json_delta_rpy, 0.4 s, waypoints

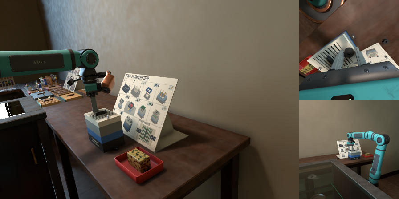R 478 103 149, 0 0 -100, 28 96 -1, 35. Camera 250 -765 407, 50 82 -27, 84 -54 -10

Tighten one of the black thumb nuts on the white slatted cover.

{"arm": {"position": {"x": 0.0, "y": -0.4, "z": 0.1}, "rotation": {"roll": 0.3, "pitch": 0.0, "yaw": 57.9}}}
